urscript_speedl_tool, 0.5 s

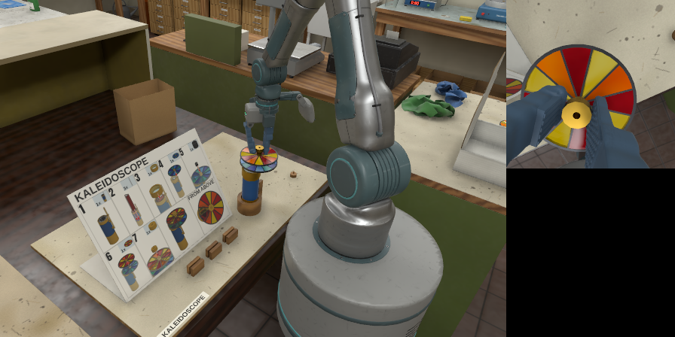R 62 626 1017, 0 100 0, 98 0 19, 25. Camera 849, 3 57 82, 100 -5 0

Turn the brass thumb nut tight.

speedl(in_tool([-0.021, -0.011, 0.000, 0.00, 0.00, 1.97]), a=5)
rq_move(196)
